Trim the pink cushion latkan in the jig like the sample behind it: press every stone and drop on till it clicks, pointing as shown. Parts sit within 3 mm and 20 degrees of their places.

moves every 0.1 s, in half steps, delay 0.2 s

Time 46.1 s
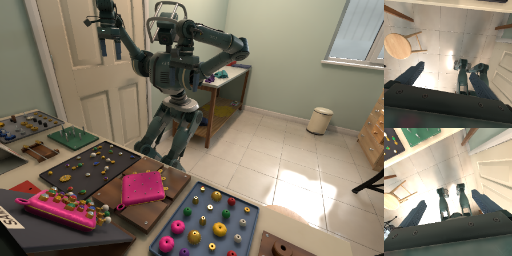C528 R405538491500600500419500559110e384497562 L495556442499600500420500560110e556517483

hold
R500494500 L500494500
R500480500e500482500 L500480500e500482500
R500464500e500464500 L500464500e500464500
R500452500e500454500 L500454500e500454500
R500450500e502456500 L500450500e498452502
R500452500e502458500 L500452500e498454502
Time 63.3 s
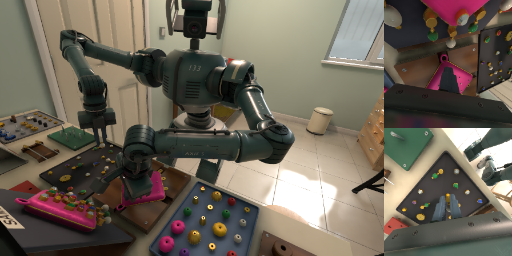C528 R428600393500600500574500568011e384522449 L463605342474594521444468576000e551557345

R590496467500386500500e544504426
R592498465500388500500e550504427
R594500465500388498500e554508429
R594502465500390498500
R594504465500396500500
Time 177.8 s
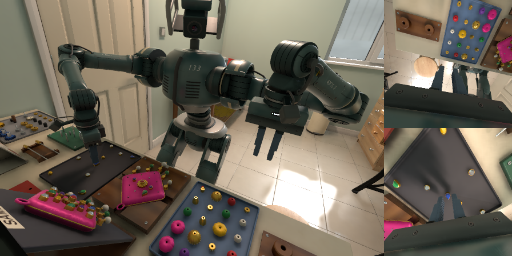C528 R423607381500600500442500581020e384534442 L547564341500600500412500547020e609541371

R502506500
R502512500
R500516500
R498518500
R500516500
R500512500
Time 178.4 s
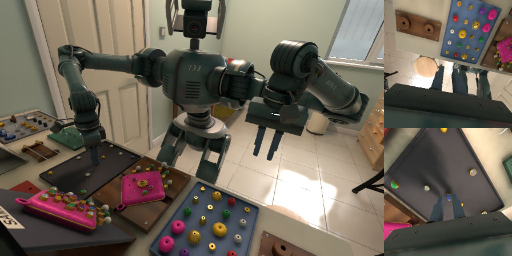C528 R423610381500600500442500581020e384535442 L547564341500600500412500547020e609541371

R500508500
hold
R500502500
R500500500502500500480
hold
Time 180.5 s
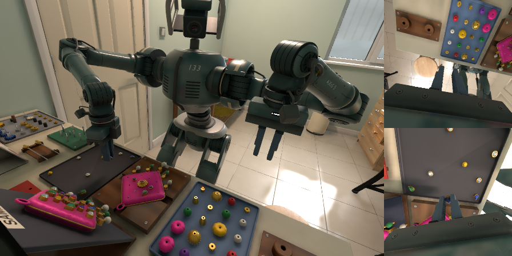C528 R443599372500600501530499595012e398526426 L547564341500600500412500547020e609541371

R584500467498614500500
R584504467498612498500
R580506466500608498500
R576510468500602500500
R566512474500590500500e570496470
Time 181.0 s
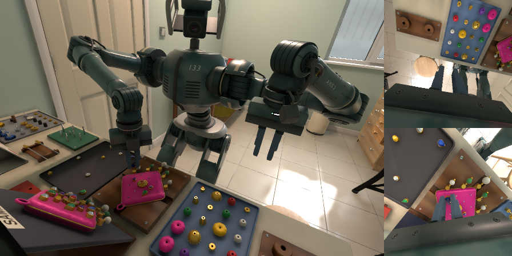C528 R466599364500600500597500523012e416524413 L547564341500600500412500547020e609541371

R553512479498574500500
R537508484498552500500
R525508491500534500500
R512506497500516500500
hold
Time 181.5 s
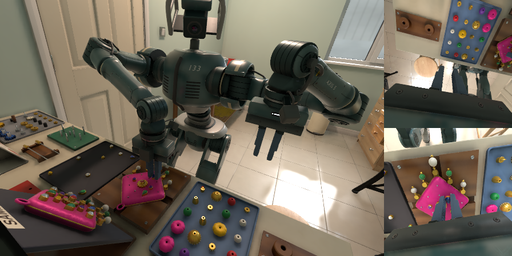C528 R480602358500600500591500457012e430524408 L547564341500600500412500547020e609541371

R500502500500500500500
hold
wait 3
R498504502
R498508504
R498510504
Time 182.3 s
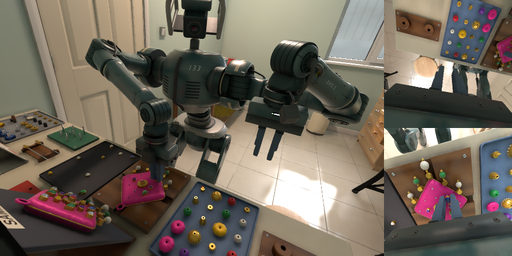C528 R481603358500600500588500453012e431525408 L547564341500600500412500547020e609541371

R500510502
R500510500
R500512500
R500512500
R500516500
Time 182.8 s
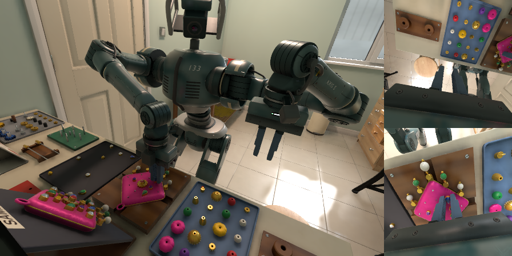C528 R481605358500600500588500453012e430526407 L547564341500600500412500547020e609541371

R500522500
R500528500500500500500
R498532500
R498534500
R498536502
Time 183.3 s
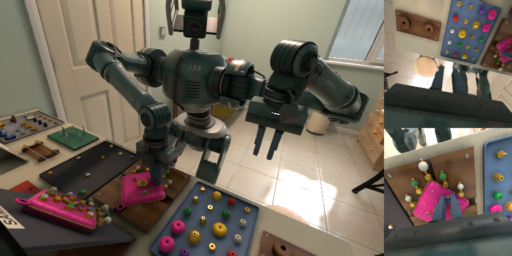C528 R481606358500600499588500453012e430526407 L547564341500600500412500547020e609541371

hold
hold
R500522502
R500512502
R500504502
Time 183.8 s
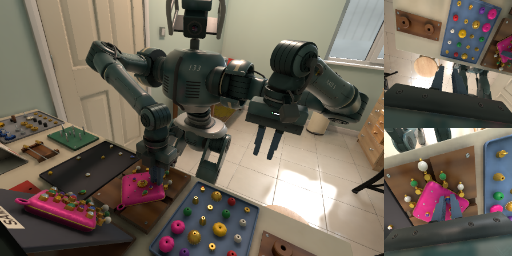C528 R481607358500600499588500453012e430527407 L547564341500600500412500547020e609541371

R500496502
R500494500
R500492500
hold
hold
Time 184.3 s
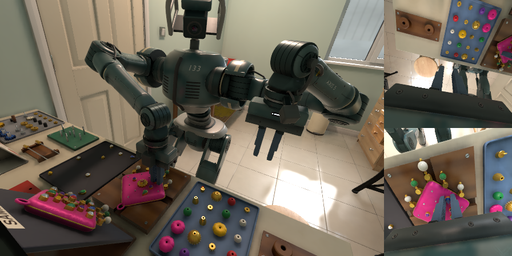C528 R481606358500600500588500453013e430526407 L547564341500600500412500547020e609541371

hold
R500502500
R500506500
hold
R500504500500500500510
R500504500500500500507
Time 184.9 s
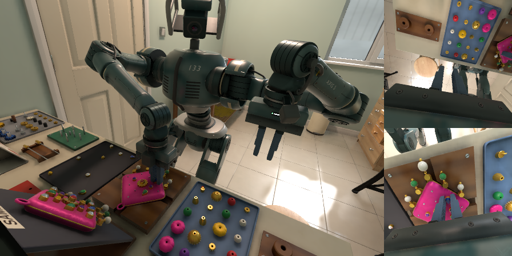C528 R481606358500600500588500453013e430526407 L547564341500600500412500547020e609541371

hold
R500500500
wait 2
R500486500
R498474502
R488472505
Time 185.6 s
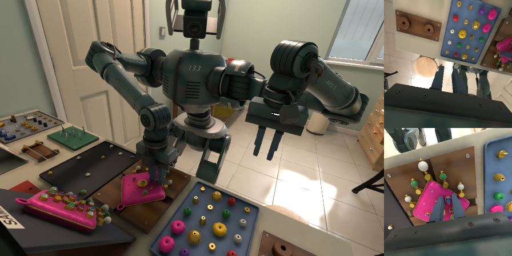C528 R481606358500600500588500453020e430526407 L547564341500600500412500547020e609541371

R475476513
R454482528
R436486539
R415490549
R403492559
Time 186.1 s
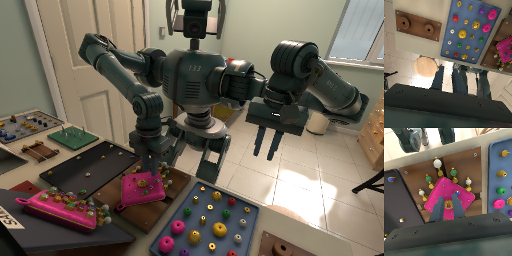C528 R472600363500600500588500453020e421520413 L547564341500600500412500547020e609541371

R392498566
R386504568
R388512566e419494582
R396518562e431500580
R409524555e444508571
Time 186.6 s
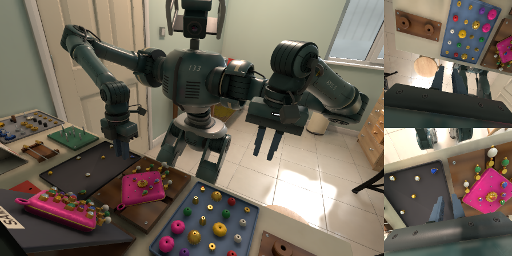C528 R444600380500600499588499453020e397517432 L546564341499600500412499547020e609541371

R425528546
R446526531
R465524520
R483516509
R496510502
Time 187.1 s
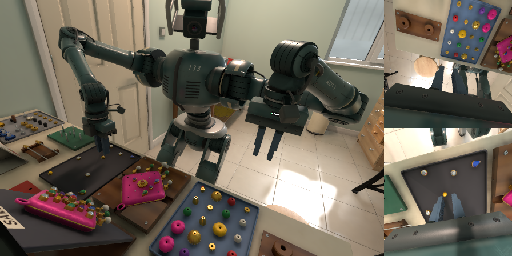C528 R426606391500600500588500453020e386520446 L547564341500600500412500547020e609541371

hold
R500502500
hold
R500500500
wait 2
R500506500
R500512500
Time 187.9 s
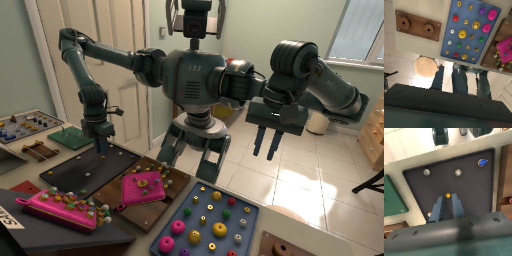C528 R425607391500600500588500453020e386520446 L547564341500600500412500547020e609541371

R500516500
R500516500
R500516500
R500512500
R500508500
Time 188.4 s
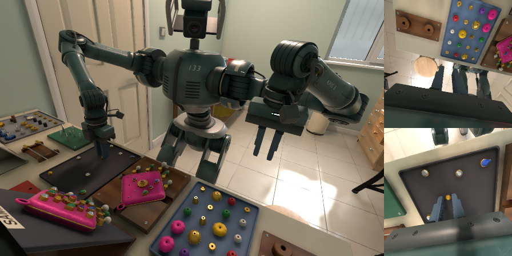C528 R425611391500600500588500453020e386522445 L547564341500600500412500547020e609541371

hold
hold
R500500500500500500480
hold
hold
hold
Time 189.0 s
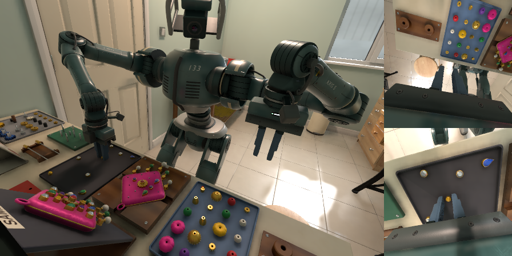C528 R425612391500600500588500453015e386523445 L547564341500600500412500547020e609541371

hold
hold
R500488500
R502474498
R509462490
R519458481500498500500
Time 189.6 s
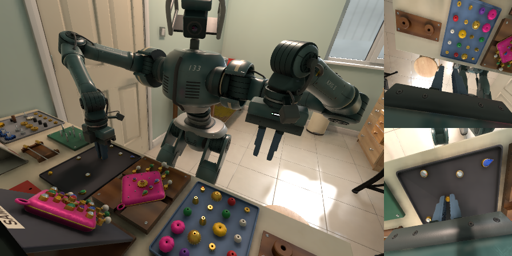C528 R425611391500600500588500453010e386522445 L547564341500600500412500547020e609541371

R534460464500496500500
R549464449500496500500e539480450
R564472433500494500500
R574480422500494500500
R581490414500492500500
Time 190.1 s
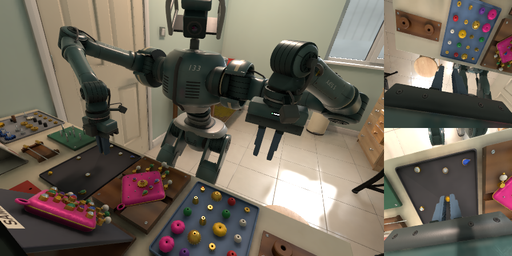C528 R434600382500600500590500456010e394517436 L547564341500600500412500547020e609541371

R585498411498492500500
R585506413498494500500
R579510418498494500500
R568512428498494500500
R555512439498494500500
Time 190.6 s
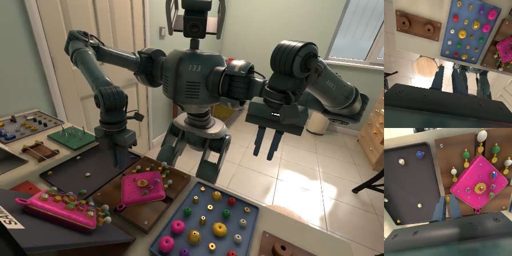C528 R456599360500600500592500461010e415523415 L547564341500600500412500547020e609541371

R538512456
R524510473
R509506488
R502504496
hold
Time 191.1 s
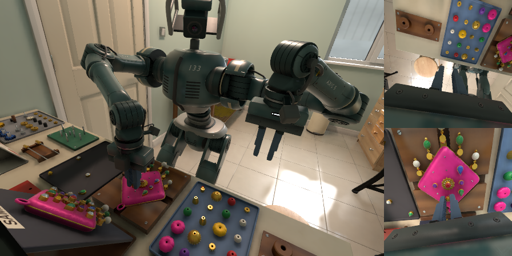C528 R467602347500600500594500465010e427529408 L547564341500600500412500547020e609541371

hold
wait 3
R500504502
R500508502502498500500
R500512502
R500512502
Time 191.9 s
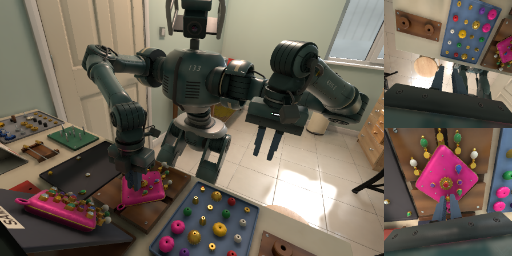C528 R467603347500600500594500465010e427530408 L547564341500600500412500547020e609541371

R500510502
R500510500
R500512500
R500516500
R500522500
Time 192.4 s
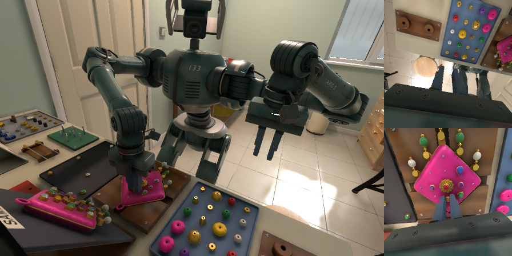C528 R467606348500600500594500465010e427531407 L547564341500600500412500547020e609541371

R500528500
R500530500
R500534500
hold
R502534500
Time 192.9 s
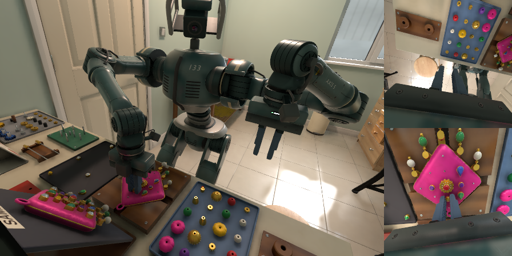C528 R467606348500600500594500465011e427532407 L547564341499600500412500547020e609541371

hold
hold
R502522500
R502512500
R502504500
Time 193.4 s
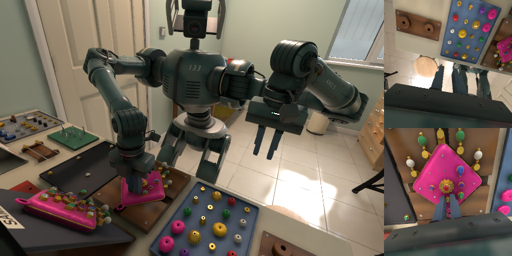C528 R467606348500600500594500465010e427532407 L547564341500600500412500547020e609541371

R502496500
R502494500
R500492500
hold
hold
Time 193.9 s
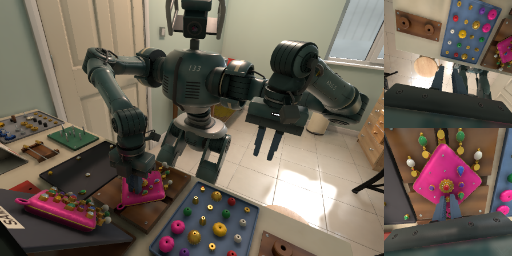C528 R467606348500600500594500465010e427531407 L547564341500600500412500547020e609541371

hold
R500502500
R500504500
R500506500
R500504500500500500510
R500502500500500500505
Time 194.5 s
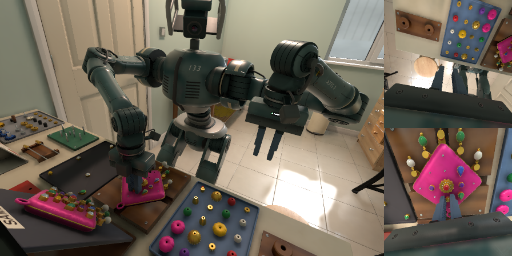C528 R467606348500600500594500465010e427531407 L547564341500600500412500547020e609541371

hold
R500500500
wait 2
R500486500
R500474500500500500504
R494472500500490500500
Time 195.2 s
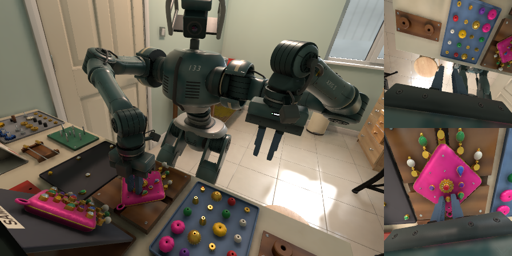C528 R467606348500600500594500465015e427531408 L547564341500600500412500547020e609541371

R486480501500476500500
R474486501500456500500
R462492502500438500500e475494511
R450494501500418500500
R444496503500404500500
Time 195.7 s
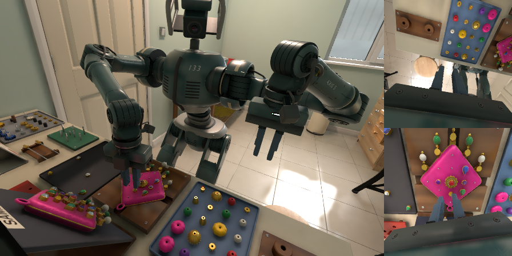C528 R463600348500600500599500488019e423529409 L547564341500600500412500547020e609541371

R438498503502392500500
R436500502502388502500
R434500502500386502500
R434504502500384500500
R436510502502388500500
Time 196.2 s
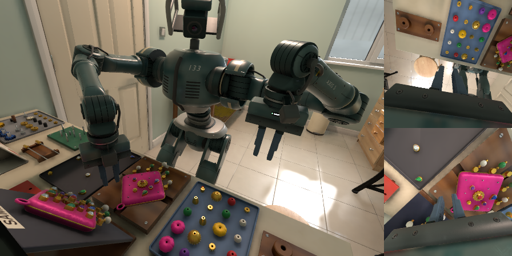C528 R448599348500600500569500572019e412531414 L547564341500600500412500547020e609541371

R438516503502396500500
R448522501500410500500
R458524502500424500500
R470524500500444500500
R480520501500466500500
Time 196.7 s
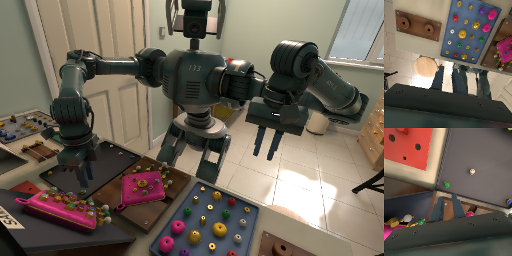C528 R432603349500600500483500599019e405537418 L547564341500600500412500547020e609541371

R490516501500484500500
R498510500
hold
R502502500
hold
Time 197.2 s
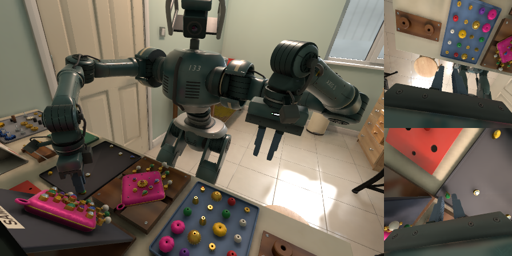C528 R428607349500600500462500592019e404539419 L547564341500600500412500547020e609541371

hold
hold
R498504500494498500500
R498510500486498497500
R500514500484498493500
R502514500486500493500
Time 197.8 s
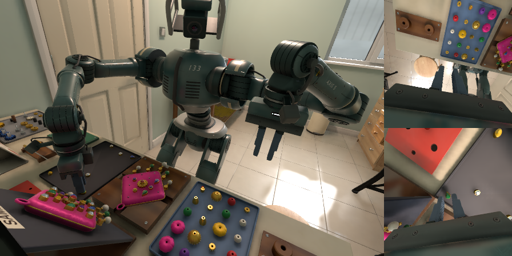C528 R428608349500600497461503592019e402540420 L547564341500600500412500547020e609541371

R500512500492500496500
R500510500496500498500
R500504502
R498500504
R496500508e496492504
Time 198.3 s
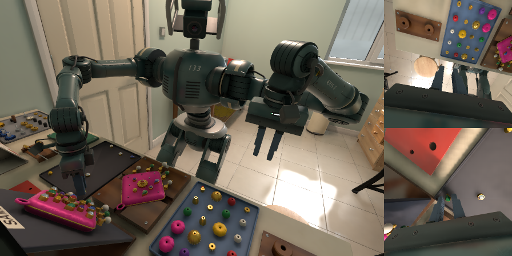C528 R428611349505599488461513591019e398541423 L547564341500600500412500547020e609541371

R495500510
R495500512
R495502512
R495500510
R498500506
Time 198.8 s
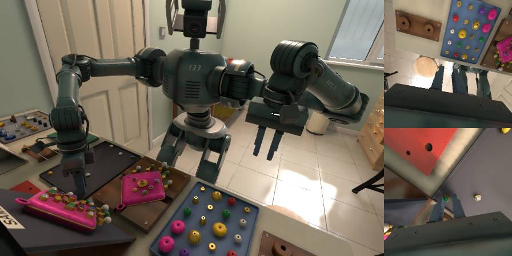C528 R427611351505599488461513591020e396540425 L547564341500600500412500547020e609541371

R500496498504500502500
R504492492506500502500
R504488492510500505500
R500486498514500505500
R500486500512500505500
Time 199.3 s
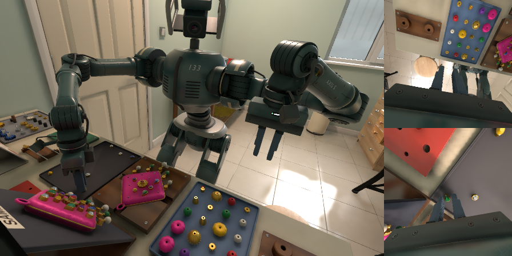C528 R427610351503600491461509592019e399539423 L547564341500600500412500547020e609541371

R500488500510500505500
hold
hold
hold
R498506500500496500500
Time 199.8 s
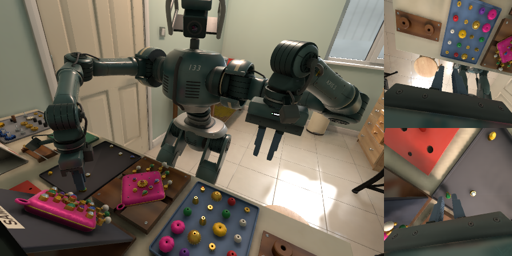C528 R427607351500600500461500592019e402538420 L547564341500600500412500547020e609541371

R496512498500492500500
R494516498500492500500
R496518500
R500516500
R500514500
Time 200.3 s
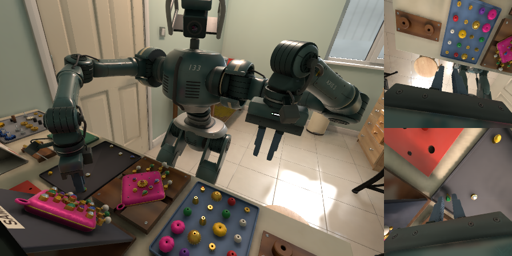C528 R426610351500600500457500590019e402540420 L547564341500600500412500547020e609541371

hold
R500504500
hold
R500500500500500500480
R500500500
hold
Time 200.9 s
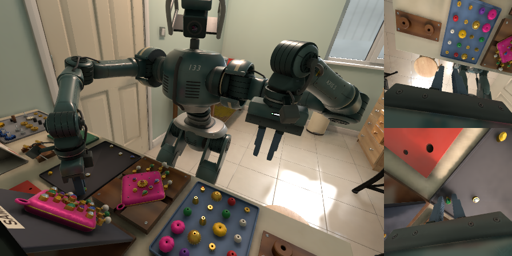C528 R426612351500600500457500590019e402541420 L547564341500600500412500547020e609541371

hold
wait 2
R500488500
R500474500500498500500
R502462500500492500500
R506462502502484500500
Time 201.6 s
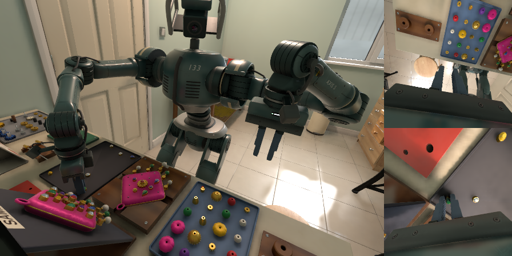C528 R426611351500600500457500590012e402540420 L547564341500600500412500547020e609541371

R525462513502472500500
R551466527500460500500
R576474538500450500500
R594484539502448500500
R601494524502452498500
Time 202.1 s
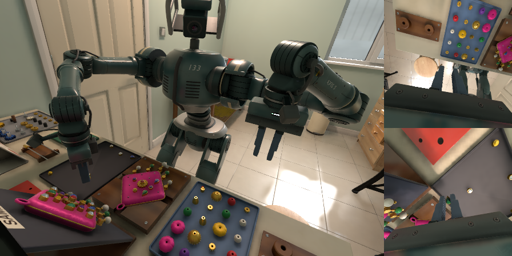C528 R434601355499600500436500577012e401534421 L547564341500600500412500547020e609541371

R594502501500458498500
R575510480500470500500e552504463
R556512465500482500500e556506463
R538510464
R522508473
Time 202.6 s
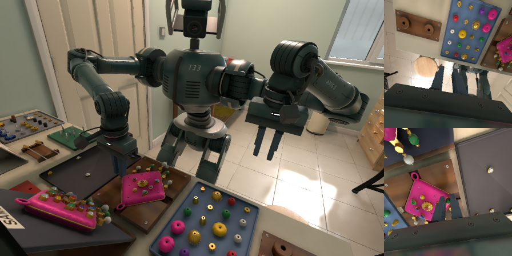C528 R457601356499600500412499548012e413534413 L547564341500600500412500547020e609541371

R509506486
hold
R500502500
hold
hold
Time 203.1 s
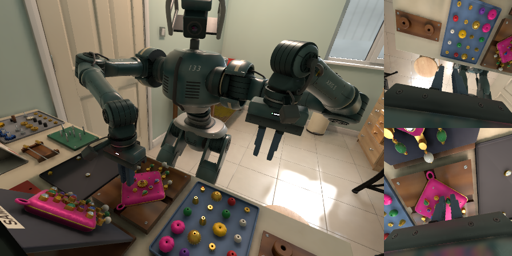C528 R461603352500600500412500547012e417536411 L547564341500600500412500547020e609541371

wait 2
R500504500
R500508500
R500510500
R500510500
R500510500
R500510500
